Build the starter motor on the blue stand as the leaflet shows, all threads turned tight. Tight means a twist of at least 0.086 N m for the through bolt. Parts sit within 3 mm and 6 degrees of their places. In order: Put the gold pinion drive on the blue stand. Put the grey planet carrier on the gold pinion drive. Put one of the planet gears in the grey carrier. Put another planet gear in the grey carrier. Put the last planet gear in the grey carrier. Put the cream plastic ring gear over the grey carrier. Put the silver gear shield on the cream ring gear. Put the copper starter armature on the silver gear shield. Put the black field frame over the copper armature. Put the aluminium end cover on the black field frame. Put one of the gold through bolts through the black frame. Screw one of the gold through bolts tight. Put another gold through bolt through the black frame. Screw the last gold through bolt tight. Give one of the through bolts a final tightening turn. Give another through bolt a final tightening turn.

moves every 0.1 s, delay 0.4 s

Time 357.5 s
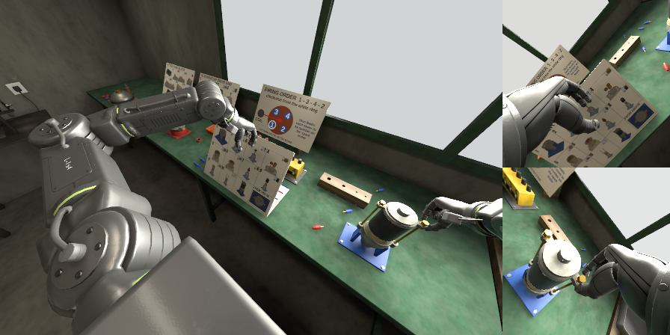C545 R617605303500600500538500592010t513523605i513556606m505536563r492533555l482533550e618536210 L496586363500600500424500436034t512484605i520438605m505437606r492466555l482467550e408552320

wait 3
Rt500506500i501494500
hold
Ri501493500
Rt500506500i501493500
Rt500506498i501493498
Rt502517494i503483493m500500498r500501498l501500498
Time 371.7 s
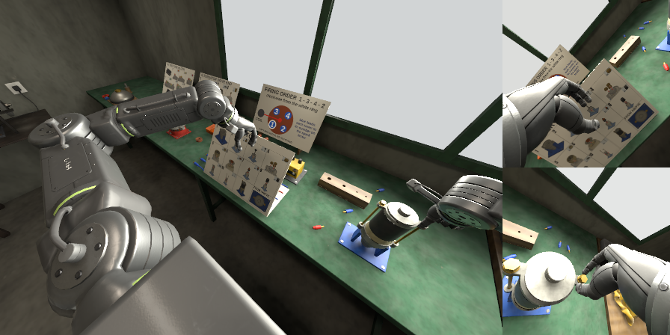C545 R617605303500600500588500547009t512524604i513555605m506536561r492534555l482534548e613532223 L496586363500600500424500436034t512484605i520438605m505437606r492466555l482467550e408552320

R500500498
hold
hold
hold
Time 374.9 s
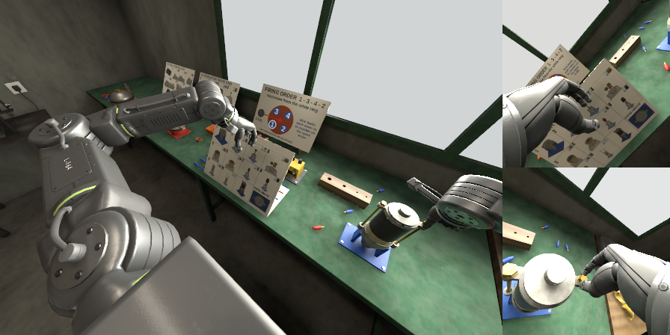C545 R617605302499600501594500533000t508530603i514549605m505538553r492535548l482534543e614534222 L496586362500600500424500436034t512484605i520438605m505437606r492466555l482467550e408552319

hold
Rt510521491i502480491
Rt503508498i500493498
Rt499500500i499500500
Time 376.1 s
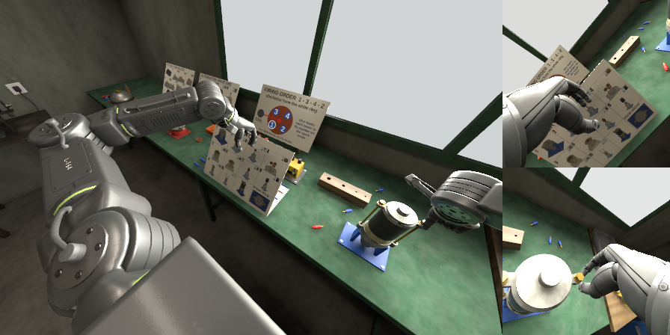C545 R617605301500600500597500524004t508527603i515551605m505538553r492536547l482535543e612532227 L496586363500600500424500436034t512484605i520438605m505437606r492466555l482467550e408552320

R499500501500492500500t503499501i499501500m500500504r500499503l500499503
R499500503500483500500i499501500r500499505l500500502
R499500503500467500500m500500502r500499504l500500503
R500499501501457500500t501500500m500500502r500499504l500500502e511503470
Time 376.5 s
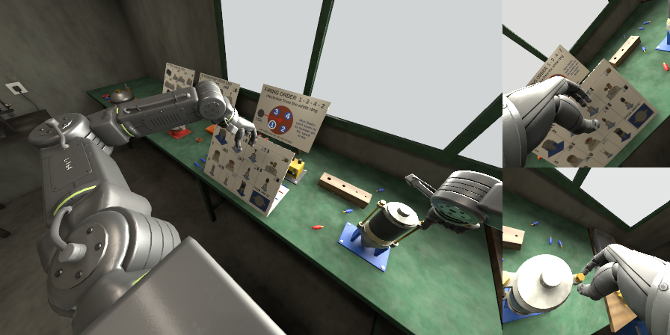C545 R617605301500600500597500524008t510524604i514554605m505537556r492536548l482534544e612532227 L496586363500600500424500436034t512484605i520438605m505437606r492466555l482467550e408552320

R500499499501463500500r500500502
Rm500500502r500500501l501500501
Rm500500502
R499499499500497500500
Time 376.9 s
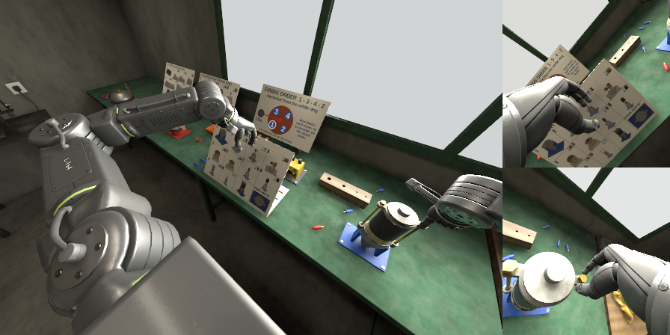C545 R617605303500600499589500545010t512524604i513555605m505537559r492534554l482533548e613532224 L496586363500600500424500436034t512484605i520438605m505437606r492466555l482467550e408552320

Rl500500501
Rm500500501
hold
hold
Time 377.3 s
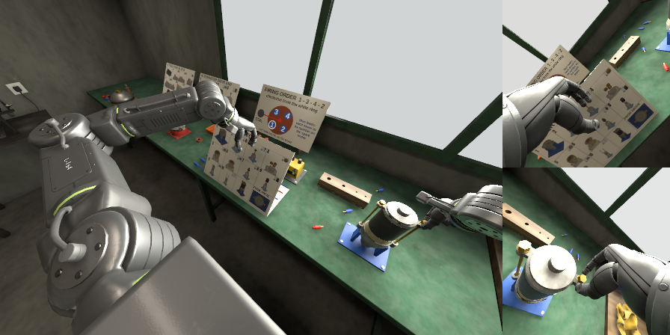C545 R617605303500600500575500566010t512524604i513555605m505537561r492534555l482533549e615533218 L496586363500600500424500436034t512484605i520438605m505437606r492466555l482467550e408552321

Rt500505500i500496500
R500500499
Ri500495500
Rt500504500i500495500
Rt500499500i500497500
Rt502511496i502489496m500500499r500500499l500500499
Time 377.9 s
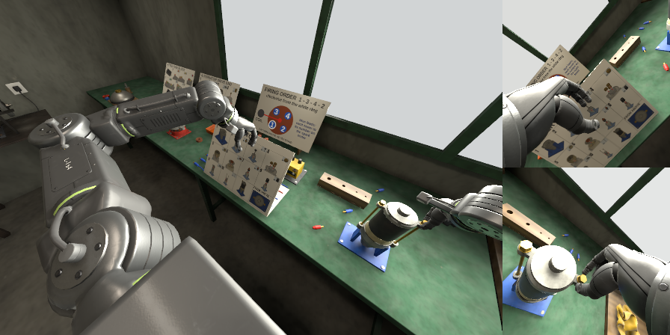C545 R617605303500600500574500567009t512524604i513554605m505537562r492534556l482533550e615533217 L496586363500600500424500436034t512484605i520438605m505437606r492466555l482467550e408552320

Rt503522491i504479490m500500497r500500497l500500498
Rt504530485i506472484l501500498
R500499498500504500500m500500497l501500498
R500499498500512500500m500500497r500500498l501501498
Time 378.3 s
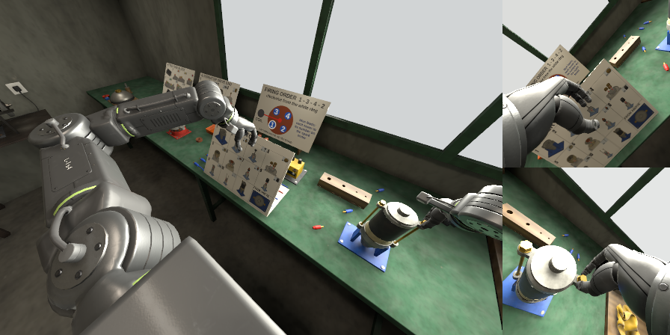C545 R617605303500600500574500567002t512528604i513549605m505537562r492534555l482533550e615533217 L496586363500600500424500436034t512484605i520438605m505437606r492466555l482467550e408552320

R500499497500519500500r500500498
R501499497500523500500m500500497r500500498l500500498
R501499496500524500500e493497518
R501499496500525500500t506528486m500500498r500500498l500500498
R501499495500525500500t507529486m500500498r500500498
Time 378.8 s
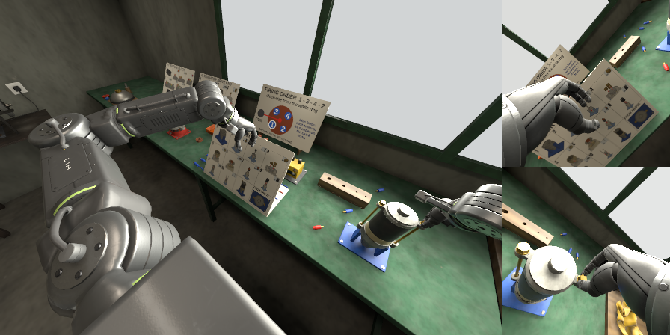C545 R617605303500600500579500562001t512530604i514549605m505537558r492534552l482534547e615533218 L496586363500600500424500436034t512484605i520438605m505437606r492466555l482467550e408552320

R500499495500525500500e491497520
R500499494500525500500t510529486m500500498r500501498l500501498e489493521
R500499493500526500500e485488524
R500499493500522500500e486489521
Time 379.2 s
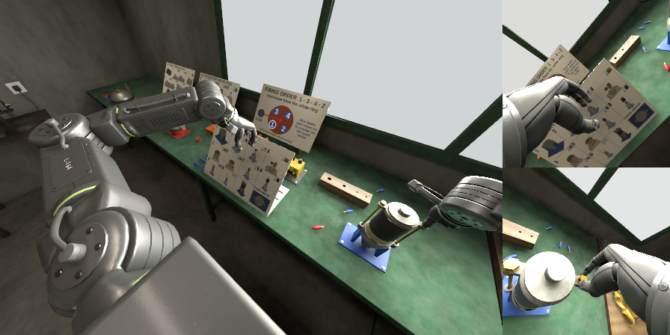C545 R617605302500600500592500539000t509530604i514548605m505537556r492533550l482534545e613532222 L496586363500600500424500436034t512484605i520438605m505437606r492466555l482467550e408552320

hold
Rt514528486m500501499r499501499
hold
hold
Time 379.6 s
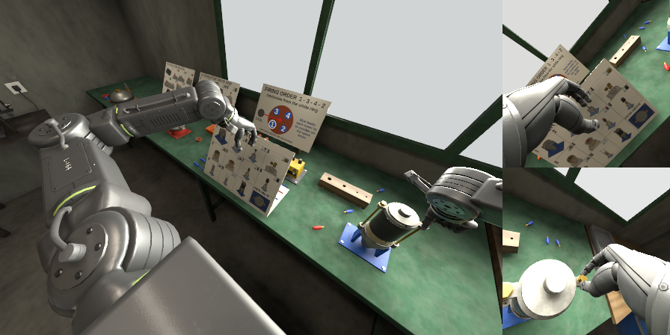C545 R617605302499600501599500512000t507531603i515548605m505537553r492534548l482535543e610530228 L496586362500600500424500436034t512484605i520438605m505437606r492466555l482467550e408552319

Rt515528486i504474486r500501500
Rt512522491i502479490
Rt504508498i500493498
Rt499500500i500501500r500499500
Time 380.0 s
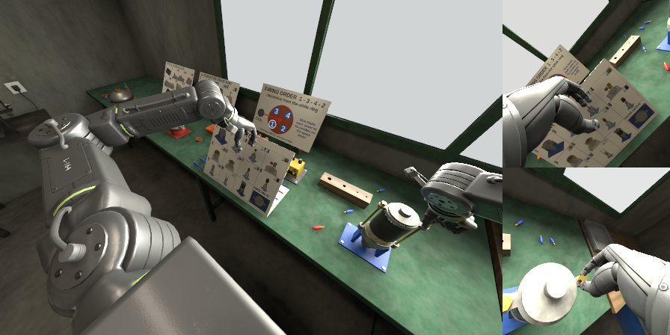C545 R617605301500600501600500504000t507531603i515548605m505538553r491535547l482535543e608528231 L496586362500600499424500436034t512484605i520438605m505437606r492466555l482467550e408552319

Rt499499500
Rt498497500i500501499
Rt499496500i500502500
Rt500495500i500504500
